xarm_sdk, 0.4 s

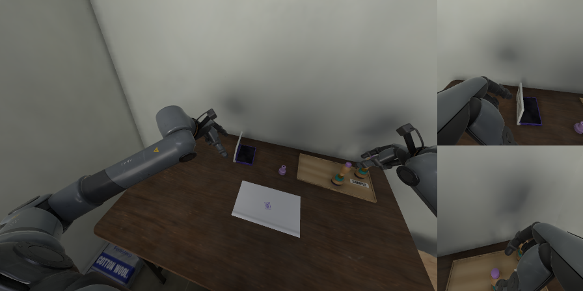R 657 -265 143, 23 52 -82, 84 -54 -11, 26, tips 17 17 123, 26 75 125, 6 43 75, -13 40 67. L 568 177 154, 19 -59 -79, -91 -40 8, 65, tips 17 9 123, 29 -101 125, 6 -44 75, -13 -40 67. Base. Head 21 41. Camera 129 30 553, 70 26 -66, 35 -94 0
right.set_servo_cartesian([657.1, -265.2, 143.4, -172.3, -34.2, 52.8])
right.set_gripper_position(229)
right.move_thumb(17.1, 16.9, 123.2)
right.move_index(26.1, 75.0, 124.8)
right.move_middle(5.6, 43.5, 74.9)
right.move_ring(-13.1, 40.4, 66.8)
left.set_servo_cartesian([567.6, 177.1, 153.9, 174.3, -37.5, -63.0])
left.set_gripper_position(578)
left.move_thumb(16.8, 9.2, 122.8)
left.move_index(28.6, -101.5, 124.8)
left.move_middle(5.6, -43.6, 74.9)
left.move_ring(-13.1, -40.4, 66.6)
base.move(0.0, 0.0, 0.0)
head.move(20.6, 41.3)

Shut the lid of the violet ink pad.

right.set_servo_cartesian([656.6, -266.2, 148.3, -172.3, -34.2, 52.8])
right.set_gripper_position(273)
right.move_thumb(17.1, 13.9, 123.1)
right.move_index(27.1, 79.0, 124.8)
right.move_middle(5.6, 43.4, 75.0)
right.move_ring(-13.1, 40.4, 66.9)
left.set_servo_cartesian([572.7, 175.2, 152.5, 178.8, -35.7, -70.2])
left.set_gripper_position(440)
left.move_thumb(16.8, -3.8, 123.8)
left.move_index(27.6, -90.5, 124.8)
left.move_middle(5.6, -43.6, 75.0)
left.move_ring(-13.2, -40.3, 66.7)
head.move(20.8, 41.3)
